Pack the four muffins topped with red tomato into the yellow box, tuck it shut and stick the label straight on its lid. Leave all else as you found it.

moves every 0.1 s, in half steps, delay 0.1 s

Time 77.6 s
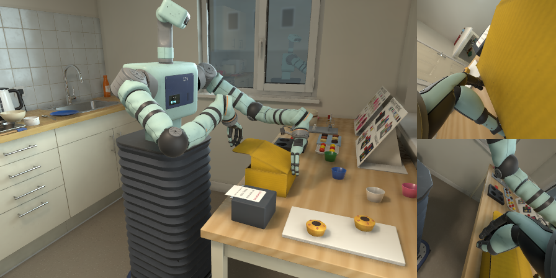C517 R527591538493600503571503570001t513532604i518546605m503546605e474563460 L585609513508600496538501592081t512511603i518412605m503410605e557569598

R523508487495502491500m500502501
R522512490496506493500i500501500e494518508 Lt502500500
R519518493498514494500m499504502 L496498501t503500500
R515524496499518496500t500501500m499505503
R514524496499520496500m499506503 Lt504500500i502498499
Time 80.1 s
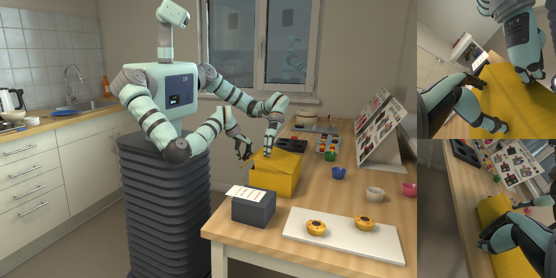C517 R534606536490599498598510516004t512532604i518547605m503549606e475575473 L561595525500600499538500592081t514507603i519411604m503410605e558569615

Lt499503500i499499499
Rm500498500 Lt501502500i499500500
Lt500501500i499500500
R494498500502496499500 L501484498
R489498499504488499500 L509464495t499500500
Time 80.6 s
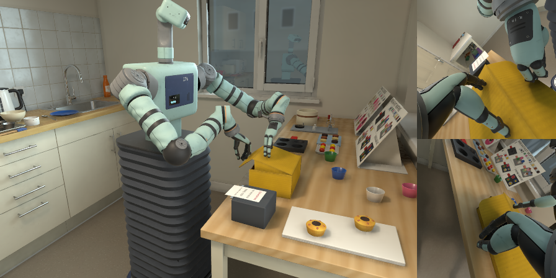C517 R534606537490599498598510517003t512532604i518547605m503547605e475576473 L561594525500600500538500592081t514511603i518410604m503410605e558569615

R484496500504478499500 L537466490499500496500
R479496499506472500500 L569482481498500494500
R479498499506468500500 L586494474498500492500
R479498499506466498500 L590498473495498491500
R479498499508468498500 L584510467495498491500
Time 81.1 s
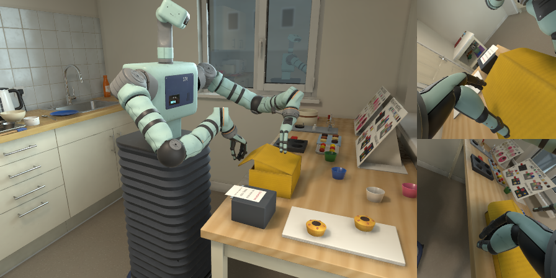C517 R529606537491600500591508541003t512532604i518547605m503547605e471575468 L577589520504600498538500592081t513510603i518411604m503410605e562563609

R477496500508468500500 L571526456
R477496500506468500500 L549548453498500494500
R479498499506468500500 L526570460
R491506496506474500500 L508570475
R507516494504484499500 L498554492
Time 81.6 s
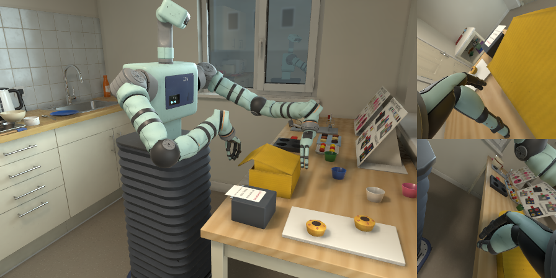C517 R524606537491600504574504567003t512532604i518547605m503547605e467573463 L592602509507600496538501592081t513511603i518411604m503410605e560562592

R509514495 L496532501
R504504499500498500500 L497512503
hold
hold
R499498498496496495500 L487498506500498500500
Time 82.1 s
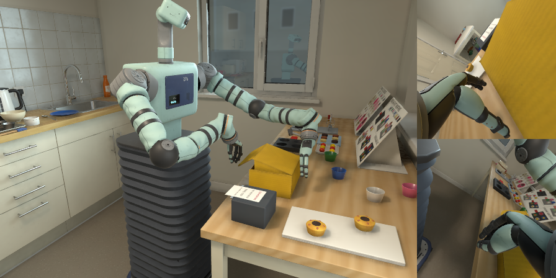C517 R526609536491599505571503571003t512532604i518547605m503547605e466573462 L592609509508600496538501593081t513511603i518411604m503410605e558565590

R505500495495490489500 L478498510
R508500492491484484500 L480498510500498500500
R511500489490482478500e492506500 L484498509
R511500489490482478500 L489500507
R511500489491484482500 L495498504
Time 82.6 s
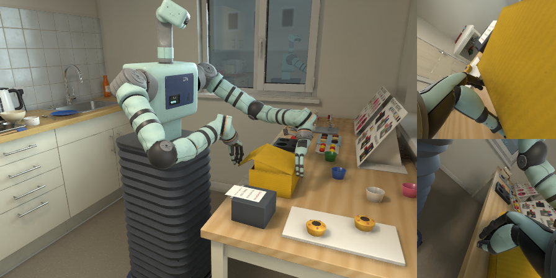C517 R529609533505600497562499579003t512532604i518547605m503547605e465574462 L588609511508600496536501593081t512510603i518411604m503410605e557567594

R516498489495490489500 L496496501
R520496490498496494500
R519488493
R517482493m500501500 Lt501500500
R515478494
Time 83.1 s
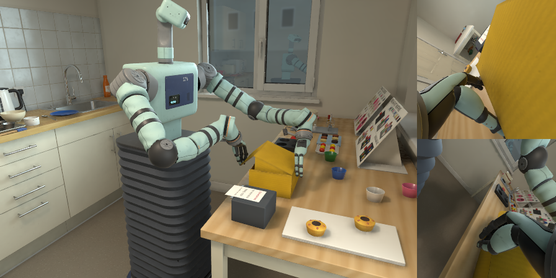C517 R534608530513599494556498583002t512532604i518547605m503546605e466573461 L588609511508600496537501593081t512510603i518411604m503410605e557568595

R513474494500502500500
R511472495501508502500 Lt502501500
R510474497503512503500
R508474500503512503500m500501500
R508478498503512503500
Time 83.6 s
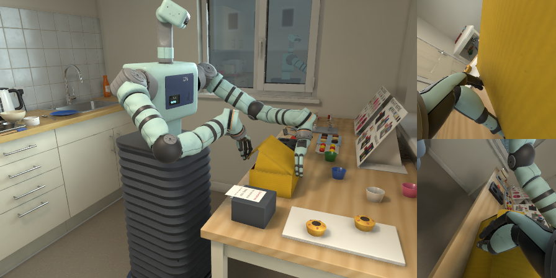C517 R538602529511599495561497579002t512532604i518547605m504547605e469569461 L588609511508600496537501593081t512511603i518411604m503410605e557568595

R504486499
R500492500 Lt503500500
hold
R498498501m499502501
hold
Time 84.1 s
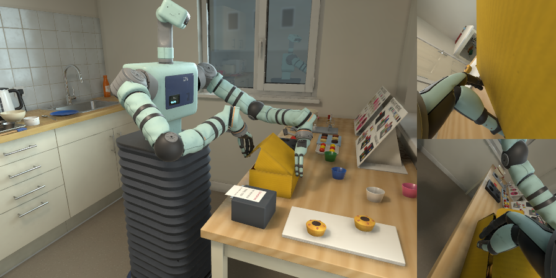C517 R539600529509599496564497577002t512532604i518547605m504547605e470567460 L588609511508600496537501593081t513510603i518411604m503410605e557568595

hold
hold
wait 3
R501498502502510501500
R505500503502520501500
R507502504503526503500m500501500 Lt502501499
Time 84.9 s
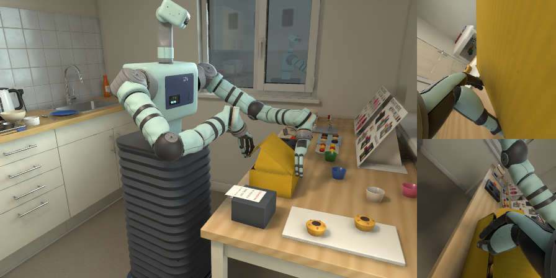C517 R539600529509600496567497575003t512532604i518547605m503547605e470568461 L588609511508600496537501593081t513510603i518411604m503410605e557568595

R508502506504532505500
R508502508504536507500
R510502506502536508500e511514524 Lt503501499
R509502504500536508500m500502501 Lt503500500
R511502501499536511500 Lt501499500
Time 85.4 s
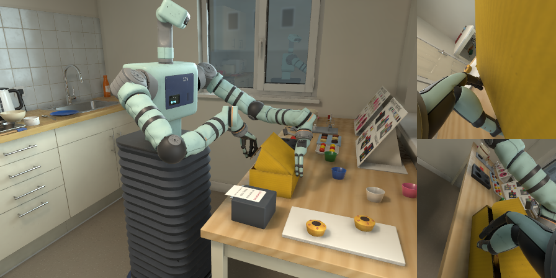C517 R541601530502600498586499551002t512532604i518547605m503547605e472571465 L588609511508600496537501593081t514510602i518411604m503410605e557568595

R512504499499536511500 Lt503499500
R512506497499534511500 Lt501498500
R509504495498528509500 Lt503498500
R507502496500520506500m500501500 Lt500498500
Lt502499500
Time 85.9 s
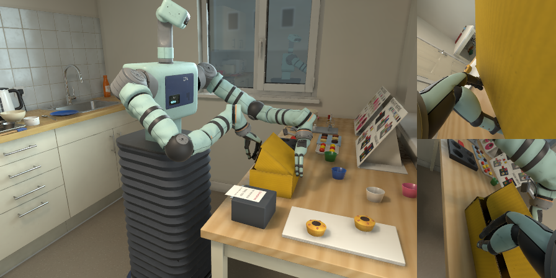C517 R544603530491600498597509521003t512532604i518547605m504548606e477571471 L588609511508600496536501593081t514509602i518411604m503410605e557568595

hold
Lt502499500
Lt501498500
hold
Lt499499500
Lt502500500
Lt502500500
R498500499m499500500
R498504499 Lt501500500i501501500
R497506497 L496490499t499499500
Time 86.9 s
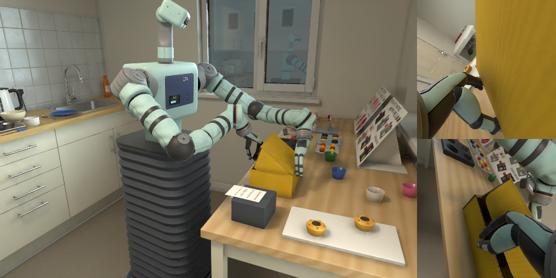C517 R545603530490599498598510518003t512532604i518547605m504548605e478571472 L588609511508600496536501593081t515507602i517411604m503410605e557568595

R497508497 L498470501t502500500
R497506497500498500500 L493456504i501499500
L474456511503500503500t502501501
Rm501501500 L457460518504500507500t502502500
L444466524503500510500t500501500e500508529
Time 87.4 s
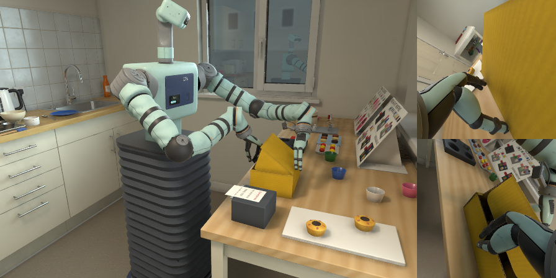C517 R545605529490600498598510519003t512532604i518547605m503547605e477572471 L586602512507600497536500593081t515507602i518411604m503410605e559566597

L437474526503500510500t502501499i499500500
R498498501m500501501 L433484529504500507500
L433488529t504499500i501501500
Rm499502501 L438492525501500504500t506497501
R494496502m499503501 L451500520t508496501i503503501
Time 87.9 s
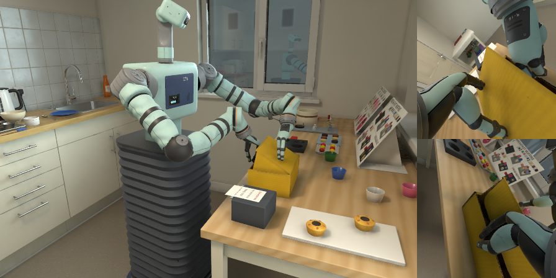C517 R544606529490600498598510519002t512532604i518547605m504546605e476572471 L570595519502600499536500593081t509510601i514409603m503410605e559567608

R483494505 L472506510
R472494510 Li505505502
R464496514 Li505505502
R468496513 L498500501501500502500
R479496508m500499500 L496498501t502500500
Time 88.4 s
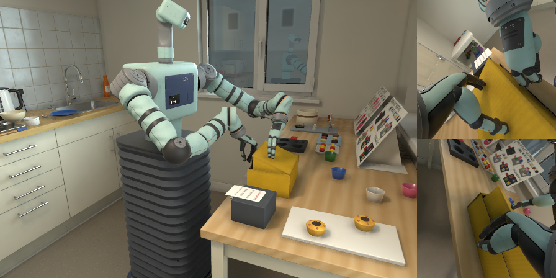C517 R539606532491600498598510519003t512532604i518547605m503548606e474574471 L564595522501600500536500593081t515507602i518411604m503410605e558568611

hold
Lt500500501i501501500
Lt497503501i500501500
Lt497503501i500502500
Lt497503500i499503501
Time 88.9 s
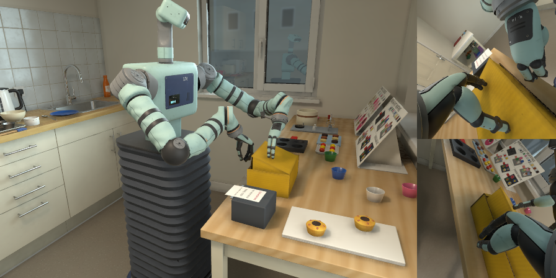C517 R536606533490599498598510518003t512532604i518547605m503547606e474575471 L564595522500600500536500593081t516508603i520412604m503410605e558568611

Lt500502499i499505501
Li499506502
R497496497498496501500t500495500i500505500m500505499 L491502505t500501500i499507502
R495496491494488502500t500489500i500511500m500510499 L476508511t499500500i499507502
R491494484492480502500m500510500 L466516513i499506501
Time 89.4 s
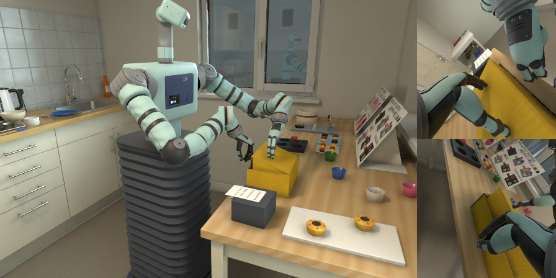C517 R536605532490599497598510520004t512531604i518548605m503548605e474574471 L563595522500600500536500593081t514511603i518416605m503410605e558569612

R487492477490472501500 L466528513
R486490471488466501500 L472532510
R486490471486464502500 L483530505i501502500
R486492471486466502500 L494522502
R486492471486466504500 L498510501i501499500
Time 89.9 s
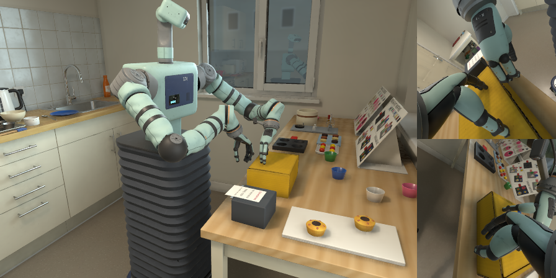C517 R533604525491598484588515544024t512521604i518558605m503558605e473569464 L556602525500600500536500593081t513510603i517421606m503410605e554574616

R486492471486464504500 L501494502i501491499e499504496
R486492471486464502500 L502474501i500489498
R486492471486466502500 L518458503i500492498
R485492469486466502500 L544454515
R486492471486466504500 L563460526
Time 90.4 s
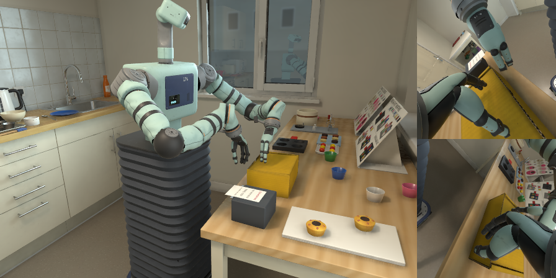C517 R530602517497595469569525568024t512521604i518558605m503558605e471563457 L558599526500600500536500593081t513511603i518413605m503410605e556572616

R484492473488466503500e488488485 L574470534
R484492471486466502500 L578478537500498500500
R484492471486466502500 L578480535
R485492469486466504500 L569482531
R485494469486466504500 L552486525
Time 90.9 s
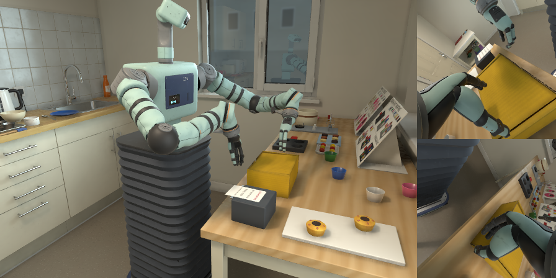C517 R526601508507590458542536583024t512521604i518558605m503558605e467558452 L579592534500600500536500593081t513510603i518414605m503410605e561564619

R485494469486464502500 L531490514
R483492469486464502500 L512494505
R483492469486466502500 L501496502
R483492469486466502500
R483492469486466502500
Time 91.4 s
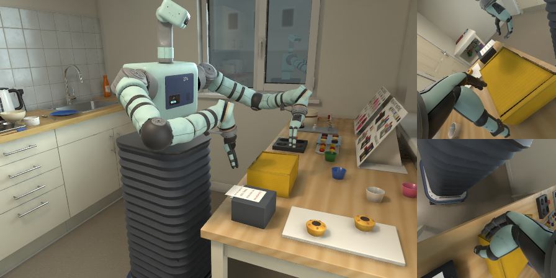C517 R523599499521585451511548587024t512521604i518558605m503558605e464553448 L587590538500600500536500593081t513510603i518413605m503410605e562561620

R485492469486466504500e485492490
R485492469486466504500
R483492469486466502500
R483492469486466502500
R483492469486466502500
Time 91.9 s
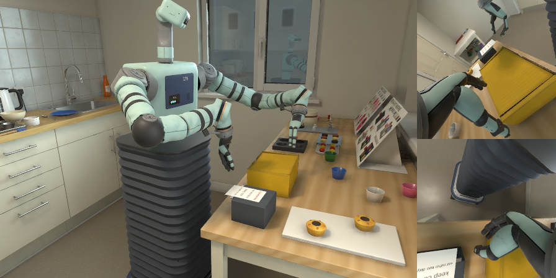C517 R520597490536579450482558579024t512521604i518558605m503558605e459550444 L587590538500600500535500594081t513510603i518413605m503410605e562561620

R485494469486466502500
R485494467486466502500 L498496501
R485492467486466502500
R485492469486466504500
R485492469486466504500
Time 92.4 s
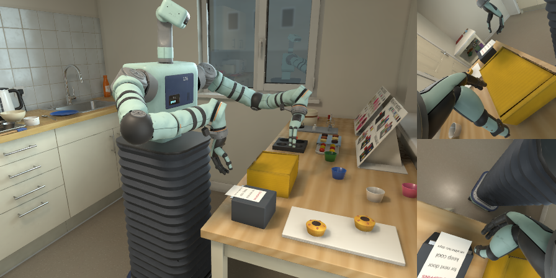C517 R516596481551573455457567560024t512521604i518558605m503558605e452547441 L587590537500600500535500593081t513510603i518413605m503410605e562561620

R485492467486466502500
R486492471488468501500
R488494478490476501500e480502495
R492494486494484500500
R496496495
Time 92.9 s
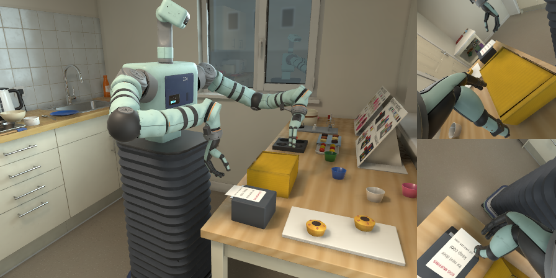C517 R513595474562570464440572536024t512521604i518558605m503558605e445544438 L587590537500600500535500594081t513510603i518413605m503410605e562561620

R498498501498500501500
hold
hold
hold
hold
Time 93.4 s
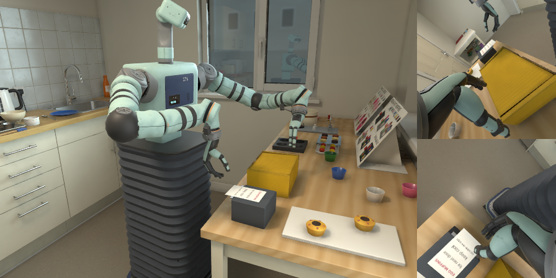C517 R513594473563569465439572534024t512521604i518558605m503558605e445544438 L587590537500600500535500593081t513510603i518413605m503410605e562561620

R498496501
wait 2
R502518501 Lt500493502i500502501m500502500
R508538500500498500500 Lt500486502i500508501m500508500
R510548497 Lt500483501i500511500m500512500
R511548495 Lt500487500i500510500m500512500
R513538494 Lt500489500i500509499m500512500
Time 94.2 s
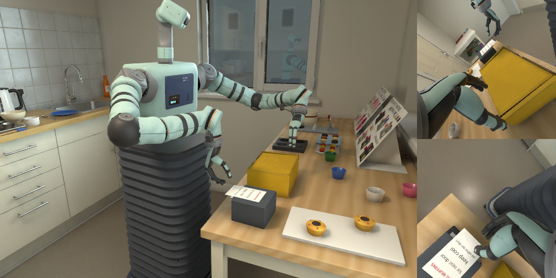C517 R514602472563570466439572533024t512521604i518558605m503558605e445550440 L587590537500600500535500594068t513499605i518420606m503417605e562561620

R514524492 Lt500488500i500511500m500512500
R518508491 Lt500492500i500511500m500512500
R520498488 Lt500495500i500510500m500511500
R514496492 Lt500497500i500505500m500505500
Lt500501500i500501500m500500499
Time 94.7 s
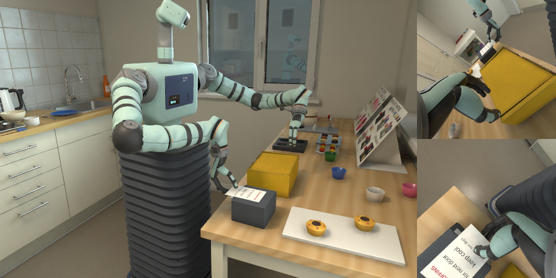C517 R519608470563570466439572533024t512521604i518558605m503558605e447554442 L587590537500600500535500594037t513485605i518436605m503435605e562561620

Lt500490498i500507499m500503499
Lt500499500i500502500m500502500
Rt500503500i500498500m500497500 Lt500490498i500507499m500504500
Rt500506500i500496500m500495500 Lt500503501i500498501m500501501
Rm500495500 Li500498500
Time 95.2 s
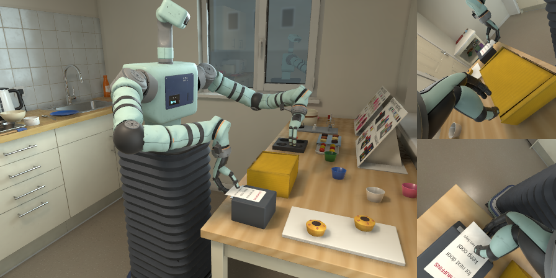C517 R520608469563570466439572533024t512521604i518558605m503557605e447554442 L587590537500600500535500593027t513480604i517442605m503439605e562561620

Ri500496500m500494500
Rt500504500i500496500m500494500 Lt500502500
Rt500504500i500496500m500494500
Rt500504500i500496500m500494500
Rt500504500i500496500m500494500
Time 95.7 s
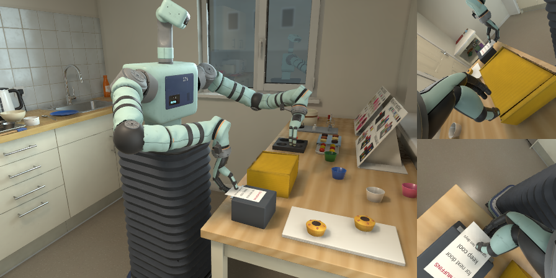C517 R520608469563570466439572533009t513528604i517552605m503549606e447554442 L587590537500600500535500593030t513482605i518440605m503439606e562561620

Rt500504500i500496500m500495499
Rt500504500i500495500
Rt500499500i500495500
Ri500495500m501498499
Rt500505498i500499499
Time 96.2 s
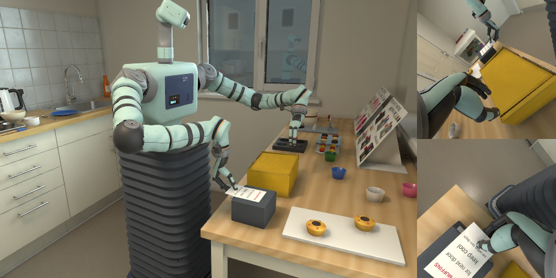C517 R520608469563570465439572533001t513531605i518546606m503544606e447554442 L587590538500600500535500594030t513482604i518440605m503439606e562561620

Rt501510497i500497498m500498499
Rt501515495i500496497m500496498
Rt501513496
hold
hold
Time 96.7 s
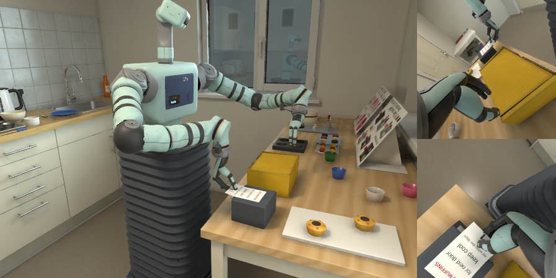C517 R520608469563569465439572533000t513533604i518544604m503543605e447554442 L587590537500600500535500593030t513482604i518440605m503439606e562561620

hold
Ri499496499m501495498
R496496501
R498484501499500498500
R500470500498500494500
R500454500495500491500
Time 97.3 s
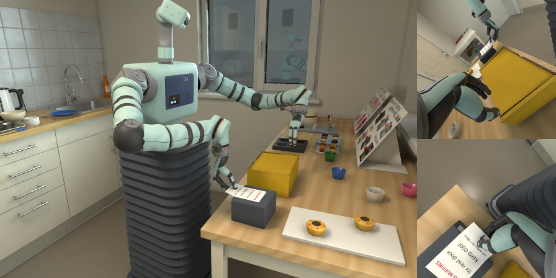C517 R521607469564569465439573533000t513534604i517544604m504543606e447553441 L587590538500600500535500594030t513482604i518440605m503439606e562561620

R503442503495500489500
R517438522495500489500e525480501
R533442545495498491500e553486512
R547452564496498495500
R552462575497498497500
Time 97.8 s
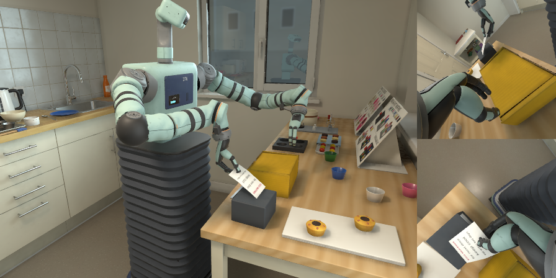C517 R525592474570561463446579529000t513535604i517544605m504542605e453547441 L587590537500600500535500594030t513482604i518440605m503439606e562561620

R553468579499496496500t500509497i500495498m500495497
R553470581498496494500
R554476583498496494500e582494556
R552482583499496496500e575500562
R554488583499496496500e570502568
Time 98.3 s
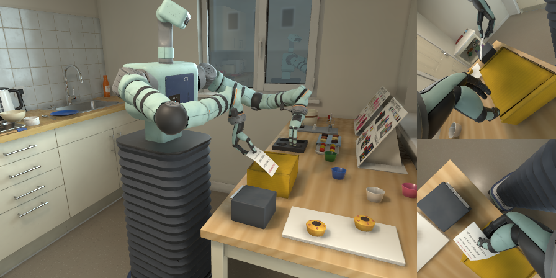C517 R541584495573558463448582526000t513534604i518544605m504542605e477543453 L587590538500600500535500593030t513482604i518440605m503439606e562561620

R554496583498496494500
R553506581498496494500
R550512577498496494500
R540512564
R527510545501496496500
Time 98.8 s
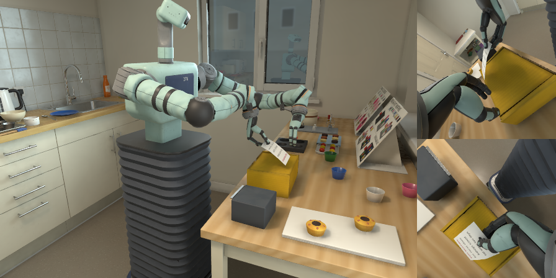C517 R557585518576554464450584522000t513534604i518544605m504542605e495543473 L587590538500600500535500593030t513482604i518440605m503439606e562561620

R512504522
hold
hold
hold
R498498499492498502500
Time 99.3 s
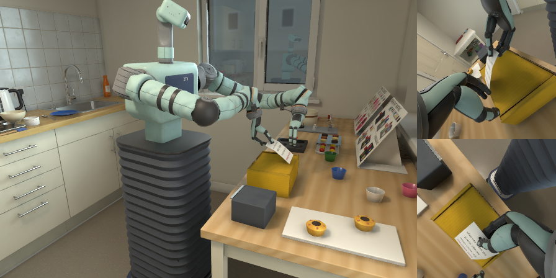C517 R562586524577553465452585521000t513534604i518544605m504542605e498545479 L587590538500600500535500593030t513482604i518440605m503439606e562561620

R498500501485496506500 L495498497
R499512502484496509500 L485502483
R496526501483496507500 L475508463499500498500
R490532501 L464512445497502497500e491524461
R485534504498500501500 L458516437497502497500
